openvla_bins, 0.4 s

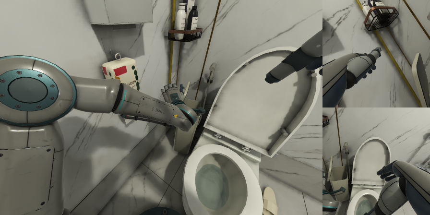R 185 -59 145, -20 49 85, 86 -33 39, 93, tips 15 -10 122, 21 103 119, 4 105 123, -13 105 119, -28 101 98. L 64 -50 571, -1 10 99, 23 97 -9, 0, tips 64 -95 79, 23 -89 110, 5 -92 116, -13 -86 111, -33 -77 96. Camera 1059, 0 -77 -64

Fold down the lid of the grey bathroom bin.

128 128 128 128 128 128 255 128 128 128 128 128 128 128 128 128 128 128 128 128 128 128 147 132 156 128 180 133 0 128 128 128 128 128 128 128 128 128 128 128 128 128 128 128
